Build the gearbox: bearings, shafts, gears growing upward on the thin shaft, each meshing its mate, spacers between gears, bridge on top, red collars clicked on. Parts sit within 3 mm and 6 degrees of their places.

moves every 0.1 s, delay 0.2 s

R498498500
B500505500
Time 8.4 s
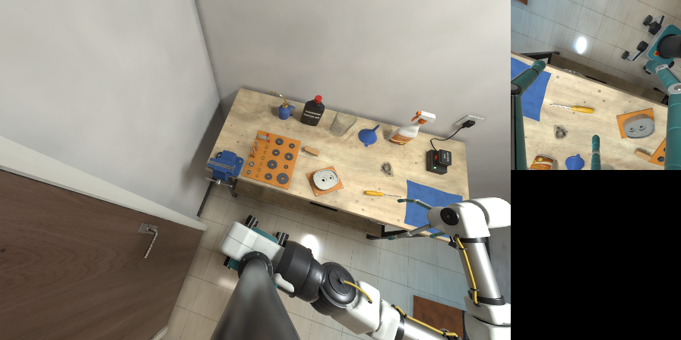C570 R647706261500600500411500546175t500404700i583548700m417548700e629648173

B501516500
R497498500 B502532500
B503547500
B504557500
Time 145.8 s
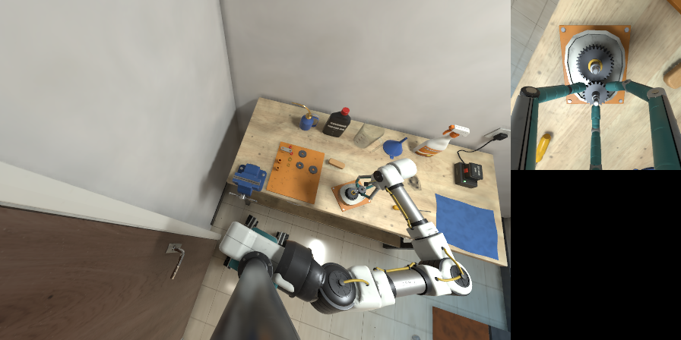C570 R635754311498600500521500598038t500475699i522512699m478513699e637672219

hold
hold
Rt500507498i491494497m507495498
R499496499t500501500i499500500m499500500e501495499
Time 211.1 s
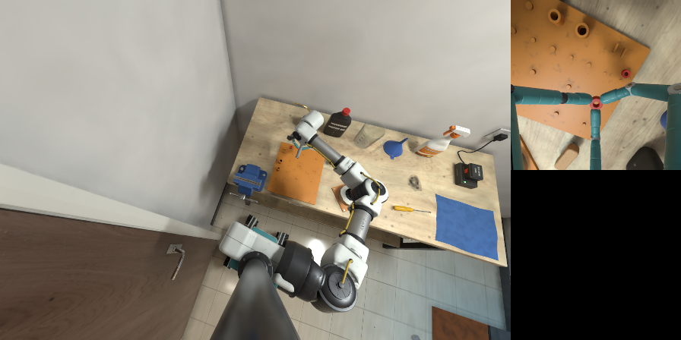C571 R559750364500600500537500593013t500488667i512507667m488506667e606679282

R555487459499496500500
R556493458499496500500
R556497458499496500500
R557499459500496500500e532494448
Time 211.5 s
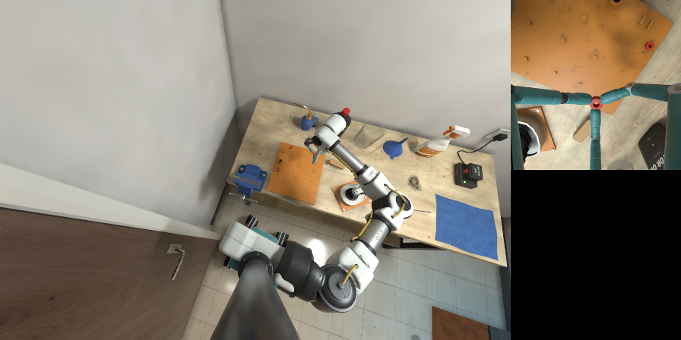C570 R578743351500600500533500594013t500488667i512507667m488506667e620677267

R557499459500496500500e529491448
R557499458499496499500e526490447
R556499458499496499500e522491447
R556499458499496500500e519491447
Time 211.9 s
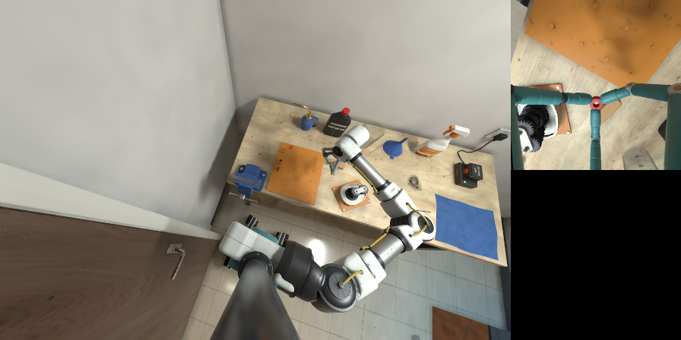C570 R597743337500600500529500596013t500488667i512507667m488506667e630674249

R556499458499497500500e516491447
R557499458500497500500e513490448
R556500459500497499500
R553503461500497499500
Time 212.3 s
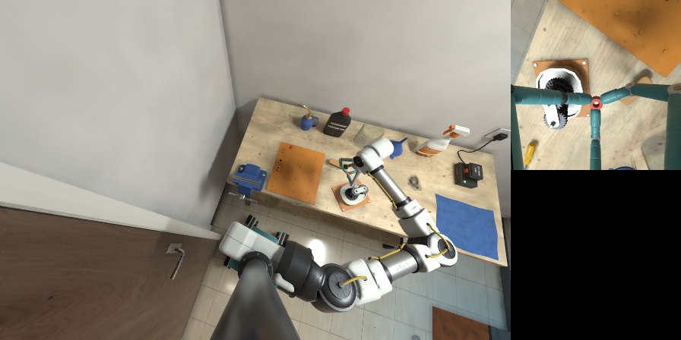C570 R617743323500600500524500597013t500488667i512507667m488506667e636671231

R539511471
R522518482
R508516493
R501509498500500500500
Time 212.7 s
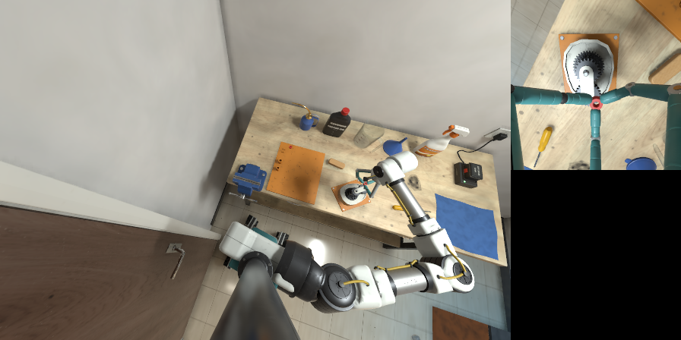C570 R634745312500600500521500598013t500488667i512507667m488506667e637669220

hold
hold
hold
R499503500
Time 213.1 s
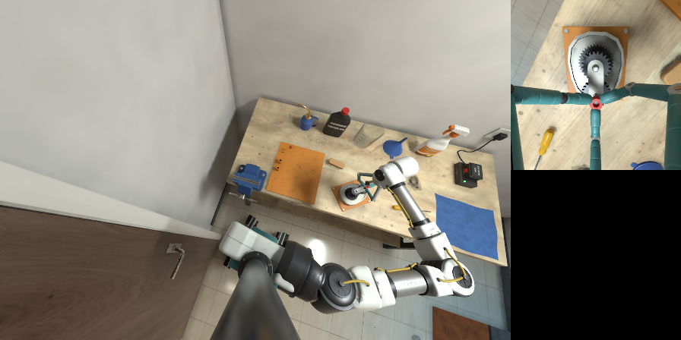C570 R635749311500600500521500598013t500488667i512507667m488506667e637670219

R500507500
R500511500
R500511500
R499508500
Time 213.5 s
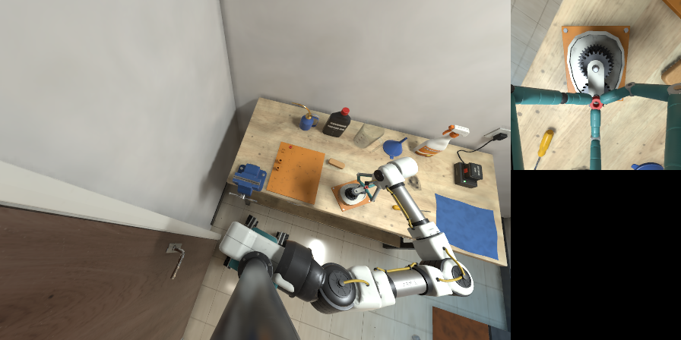C570 R635751311500600500521500598013t500488667i512507667m488506667e637671219

Ri494498497m505498498
hold
hold
R499497500t500502499i497498499m503499499
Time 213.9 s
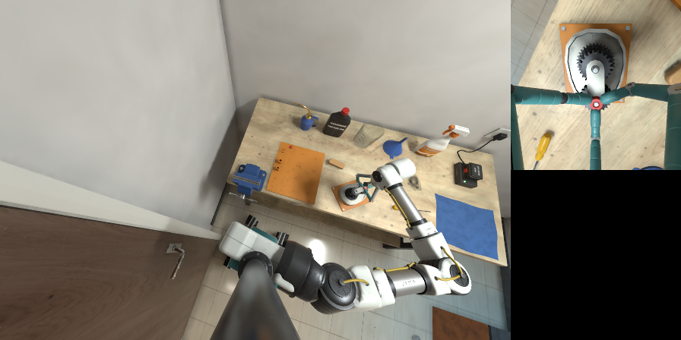C570 R636753311500600500521500598013t500488667i511507667m488506667e637672220

R499496500t500499500i500499500m501500500
R499495500i501500500m499500500
Rt500498500i501501500m499501500
Rt500498500i502501500m498501500
hold
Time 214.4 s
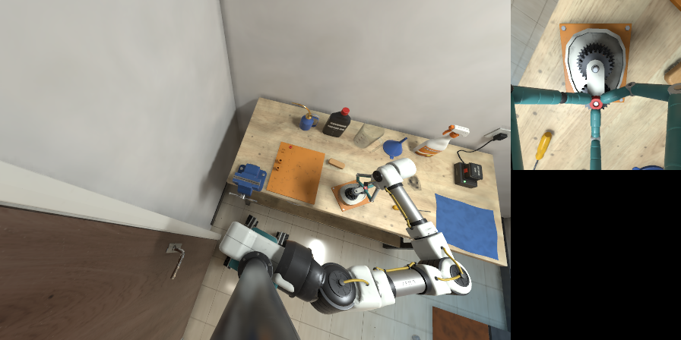C570 R636753311500600500521500598016t500486667i513507667m487507667e637672220

hold
R498499500t500499500
Rt500505500i496498500m505498500
Rt500505500
Ri496498500
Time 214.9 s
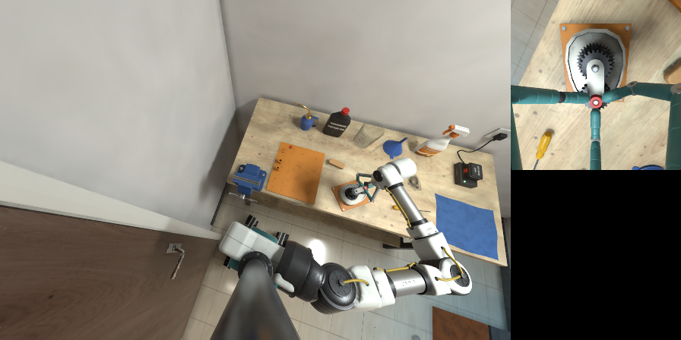C570 R636753311500600500521500598020t500484667i514508667m486508667e637672220

Rt500502499i497498498m503498498
Rt500506495i491495494m508495494
Rt500511492i486492490m514492490
Rt500512492i485492490m515492490
R499501499t500509496i485492491m515492491
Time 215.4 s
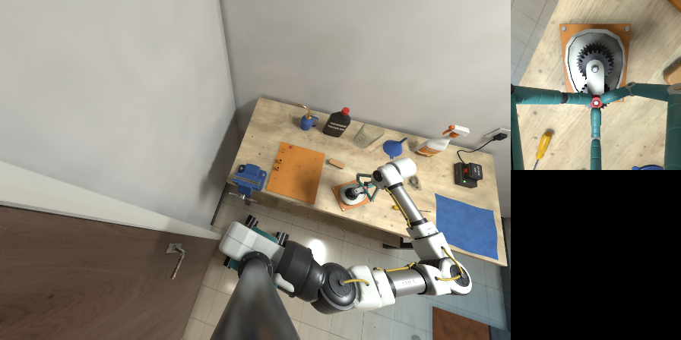C570 R636753311500600500521500598013t500488666i512507667m489506667e637672220

R499504500t500508496
R499507500
R498509499
R499511499
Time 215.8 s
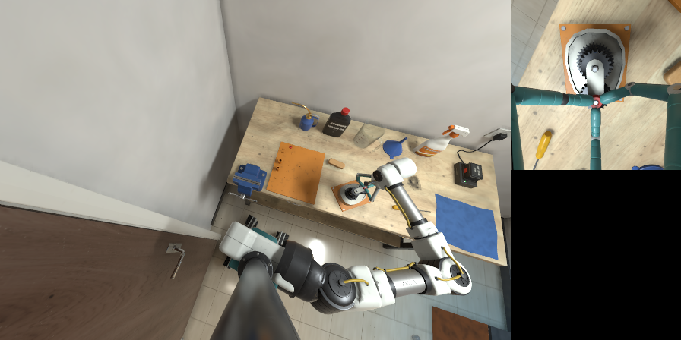C570 R636753312500600500521500598011t500490664i512506666m489506666e637672220

R499511499
R499511499t500510496i486492493m514492493
R499508499
R499505498
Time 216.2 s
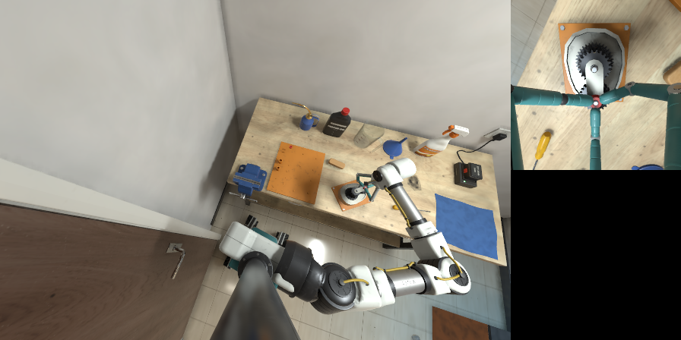C570 R637753312500600501522499598011t500489664i512506665m489506665e638672221

R499502498
R498499498
R498497499
R498496499
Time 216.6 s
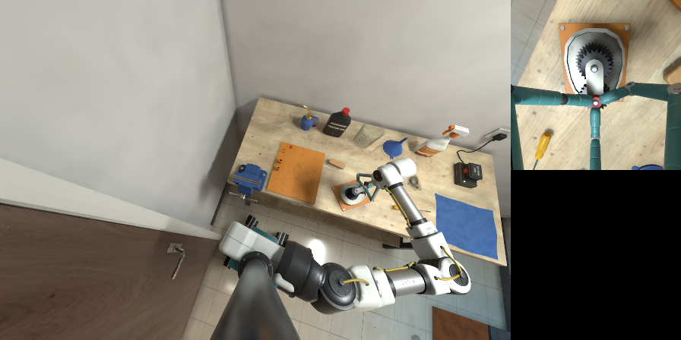C570 R637753312500600500521500598011t500489664i512506666m489506666e638672220

R498495499
hold
Rt500510494i485493491m515493491
hold
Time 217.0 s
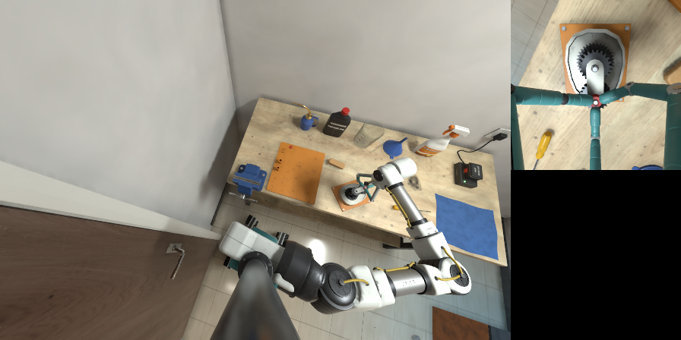C570 R636752311500600500521500598011t500490665i512505667m489505667e637672219

hold
hold
hold
hold
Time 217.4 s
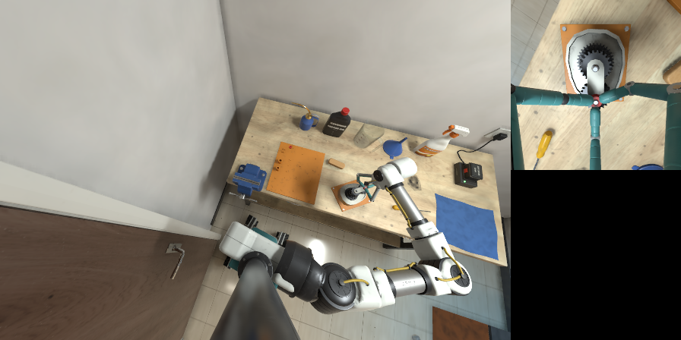C570 R636752311500600500521500598011t500490665i512505667m489506667e637672219

hold
hold
hold
hold
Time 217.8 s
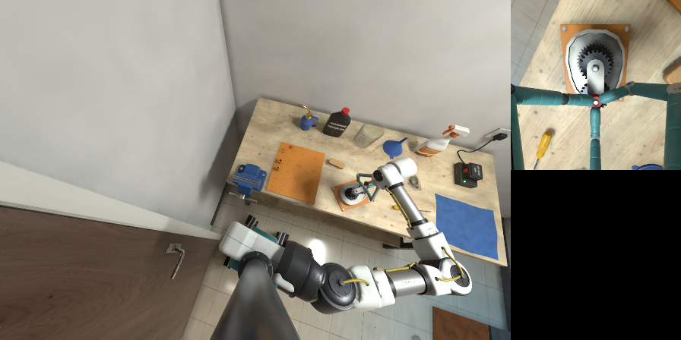C570 R635752311500600500521500598011t500490665i512505667m489506667e637672219

hold
hold
R499501500
R499503500
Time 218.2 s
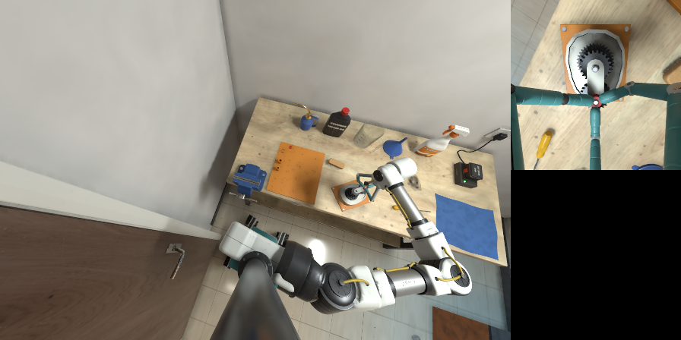C570 R635752311500600500521500598011t500490665i512505667m489506667e637672219

hold
hold
Rt500507496i488495494m512494493
R498498499t500502498i496498498m504498498
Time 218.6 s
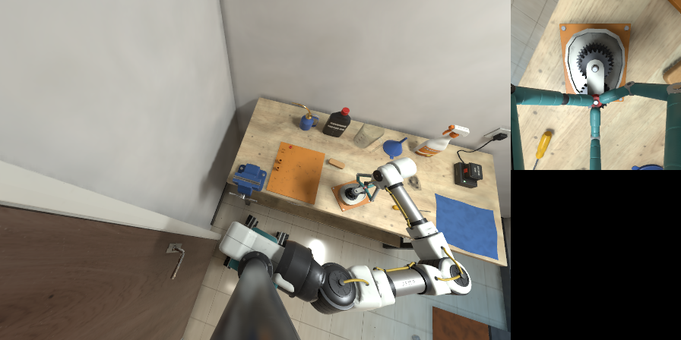C570 R636752311500600500521500598011t500490665i512506666m489506667e637672220

R498490499t500499500i500500501m500500501
R496481501t500499500i501501500m499501500
R484475512500499500500t500498500i502501500m498501500e501491511
R469476523500498500500t500493501i505504500m494504500
R456484535500497500500t500487502i510506501m490506501
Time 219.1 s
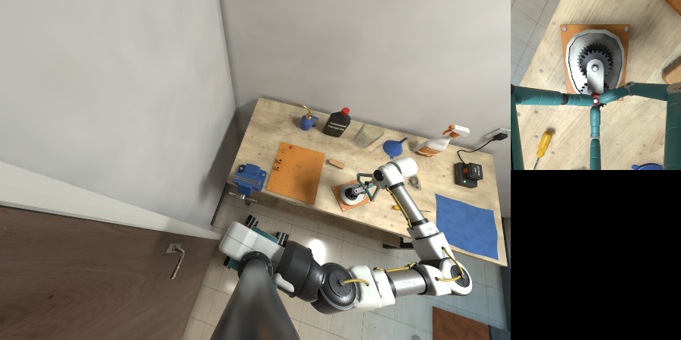C570 R635749311500600500521500598012t500489665i512506667m488506667e637670220

R449492541500496500500t500488502i508506500m491506500
R446497542500495500500
R446498542500495500500i502502500
R446498542500495499500
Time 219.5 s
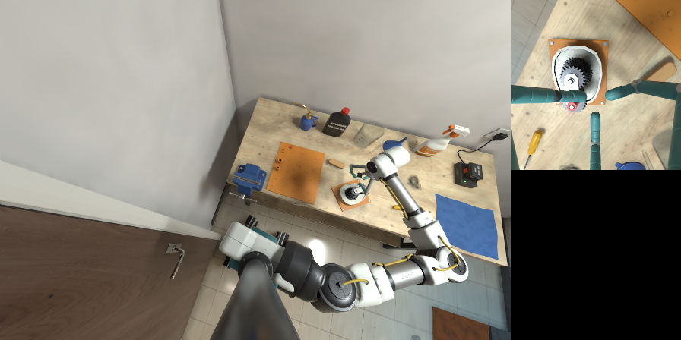C570 R621744323500600500518500598036t500476667i521512667m478512668e635672234

R446498543500494499500e481507550
R445499543500494500500e479504550
R445499542500494500500
R445499542501494500500
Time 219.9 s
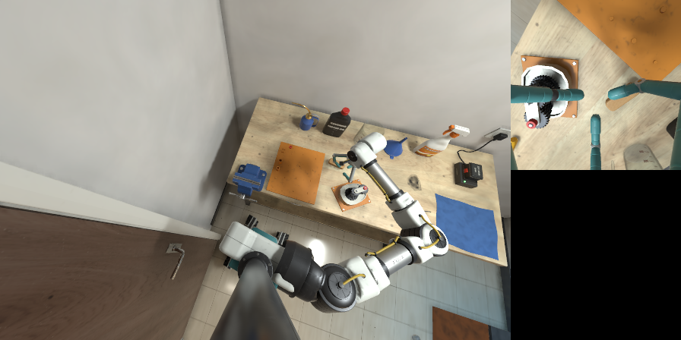C570 R604744337500600500511500599039t500475667i523513667m477513667e629674252

R446498542501493500500
R446499542501493500500
R446500542500493500500
R446502542500494500500e461498545
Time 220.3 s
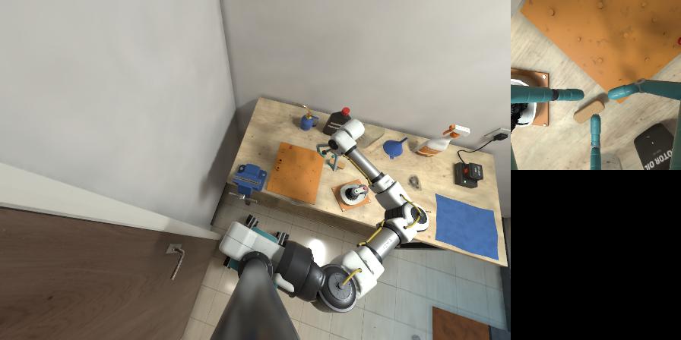C570 R586744351500600500504500600039t500475667i523513667m477513667e619675269

R446504542501494500500
R447509541501494500500
R449517539501494500500
R453528536501494500500
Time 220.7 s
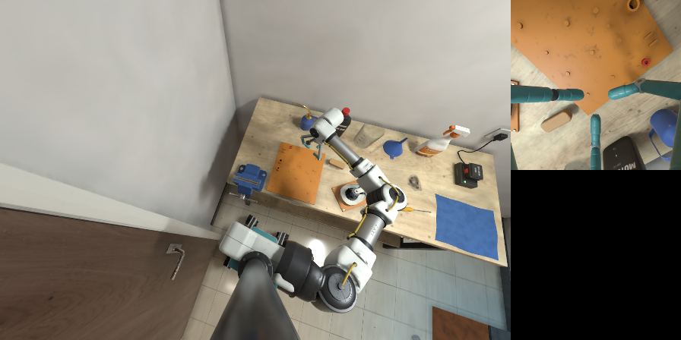C570 R568745366500600499496501600039t500475667i523513667m477513667e604675284

R458538532501495500500
R467547525501495500500
R475552518501496500500
R486547510501497499500
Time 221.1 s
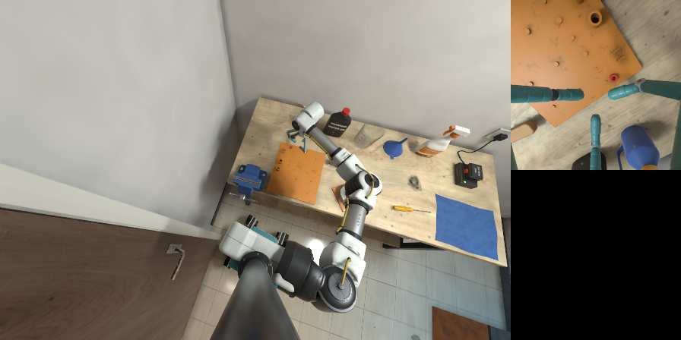C571 R553755378500600499490501599039t500475667i523513667m477513667e587680294

R493537504501498499500
R497521501e492507500
R498510499501499500500
hold
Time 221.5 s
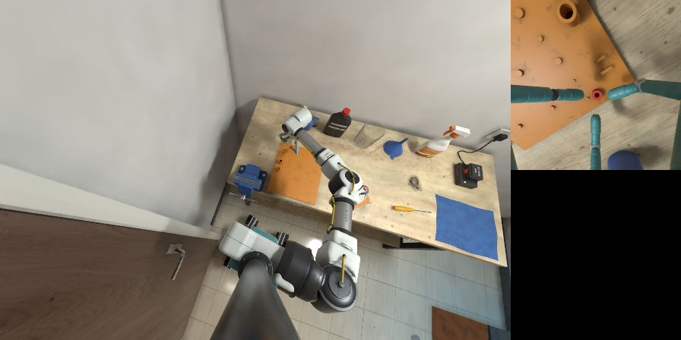C571 R549771381500600499486501599039t500475667i523513667m477513667e580686296

hold
hold
R500503501t500502500i498499500m502499500
R501507502t500505500i496498500m504498500
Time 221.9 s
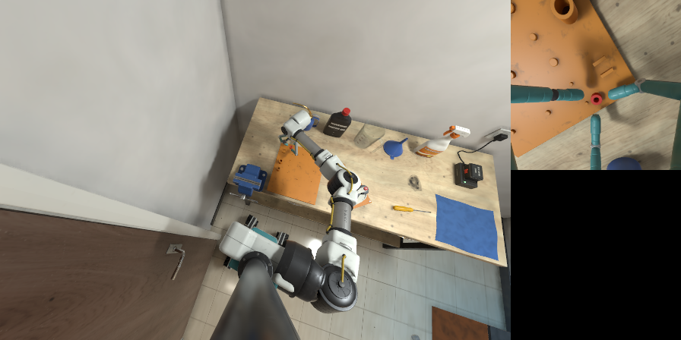C571 R548772381500600500486500599039t500475667i523513667m477513667e580686296

R500511502m504498500
R499511501t500501500i499499500m501499500
R499508500t500505497i494496497m506496497
Rt500502499i498499499m502499499
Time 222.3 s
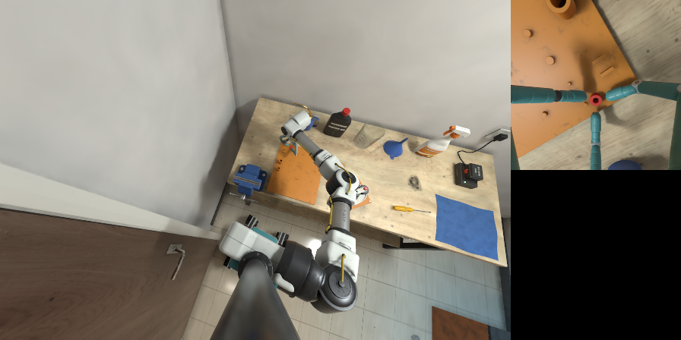C571 R549776382500600500486500599030t500479667i519511667m481511667e578687296

Rt500506498i493496497m507496497
Rt500497502i502501502m498501502
Rt500497502
hold
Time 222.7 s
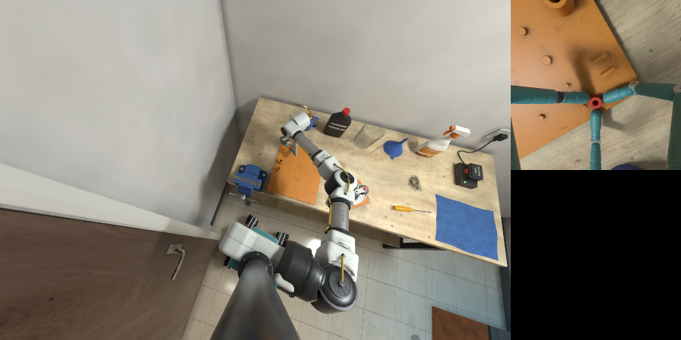C571 R549777382500600500486500599020t500483665i514508665m486508665e578687296

Rt500504501i496498501m504498501
Ri496498500m504498500
Rt500505500i496498500m504498500
Rt500505500i496497500m504498500
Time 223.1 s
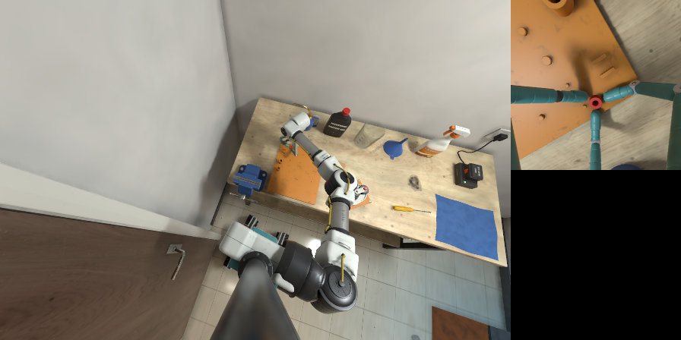C571 R549777382500600500486500599020t500484668i514508668m486508668e578687296

Rt500505500i496497500m504498500
Rt500500499i500500499m504498500
Rt500502498i497498498m502499498
Rt500504497i494497496m505497496
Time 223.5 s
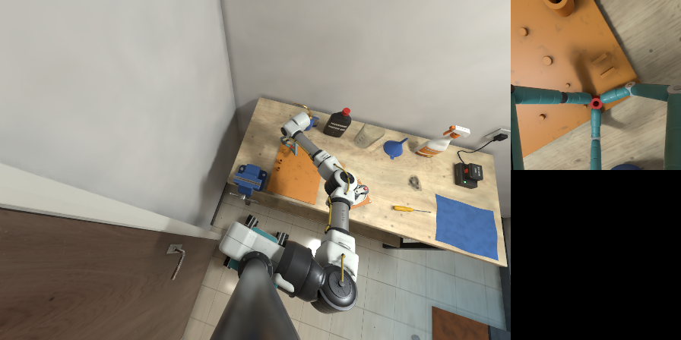C571 R549777382500600500486500599015t500487668i512507668m488507668e578687296

R498498499i494497497m504498497
R498497499t500503499i496498498m503498499
R499495499i496497498m503498499
R499494499
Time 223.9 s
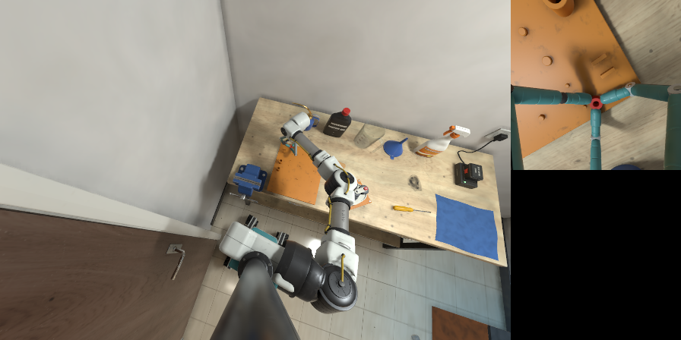C571 R549777382500600500486500599014t500487667i512507667m489506667e578687296

R499490499m504498498
R499485499
R500473498500499500500t500504498
R503457496500497500500
